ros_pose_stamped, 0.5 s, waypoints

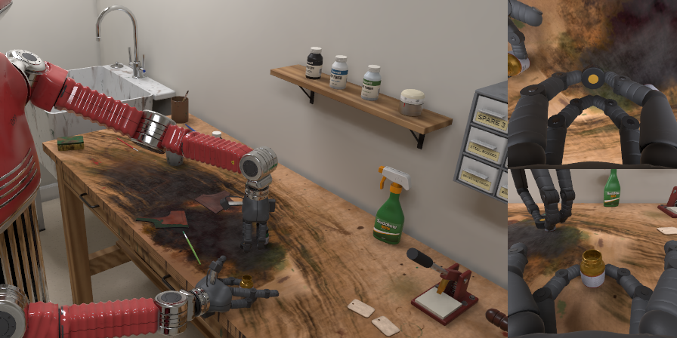R 639 46 48, 60 78 -17, 79 -61 0, 126, tips 18 -86 140, 18 92 137, -18 22 145, -18 -22 145. L 640 172 71, -1 0 -100, -17 99 0, 23, tips 18 20 145, 18 -19 145, -18 -3 146, -18 6 146. Camera 722 -995 874, -7 89 -45, 99 10 5
right_pose: {position: {x: 0.6392, y: 0.0460, z: 0.0483}, orientation: {x: -0.686, y: -0.337, z: -0.579, w: 0.284}}
right_gripper: {position: 0.1261}
right_thumb: {thumb_x: 0.0185, thumb_y: -0.0863, thumb_z: 0.1405}
right_index: {index_x: 0.0184, index_y: 0.0923, index_z: 0.1370}
right_middle: {middle_x: -0.0184, middle_y: 0.0222, middle_z: 0.1452}
right_ring: {ring_x: -0.0184, ring_y: -0.0221, ring_z: 0.1454}
left_pose: {position: {x: 0.6400, y: 0.1718, z: 0.0710}, orientation: {x: 0.086, y: -0.996, z: 0.002, w: 0.004}}
left_gripper: {position: 0.0233}
left_thumb: {thumb_x: 0.0183, thumb_y: 0.0202, thumb_z: 0.1454}
left_index: {index_x: 0.0184, index_y: -0.0190, index_z: 0.1453}
left_middle: {middle_x: -0.0184, middle_y: -0.0028, middle_z: 0.1458}
left_ring: {ring_x: -0.0184, ring_y: 0.0062, ring_z: 0.1457}

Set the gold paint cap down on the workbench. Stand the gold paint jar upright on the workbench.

right_pose: {position: {x: 0.6394, y: 0.0456, z: 0.0393}, orientation: {x: -0.687, y: -0.337, z: -0.578, w: 0.283}}
right_thumb: {thumb_x: 0.0185, thumb_y: -0.0863, thumb_z: 0.1404}
right_index: {index_x: 0.0184, index_y: 0.0922, index_z: 0.1371}
right_middle: {middle_x: -0.0184, middle_y: 0.0063, middle_z: 0.1399}
right_ring: {ring_x: -0.0184, ring_y: -0.0058, ring_z: 0.1398}
left_pose: {position: {x: 0.6397, y: 0.1717, z: 0.0193}, orientation: {x: 0.082, y: -0.997, z: 0.000, w: 0.000}}
left_gripper: {position: 0.0084}
left_thumb: {thumb_x: 0.0184, thumb_y: -0.0096, thumb_z: 0.1302}
left_index: {index_x: 0.0164, index_y: 0.0220, index_z: 0.1203}
left_middle: {middle_x: -0.0184, middle_y: 0.0381, middle_z: 0.1129}
left_ring: {ring_x: -0.0184, ring_y: -0.0338, ring_z: 0.1148}
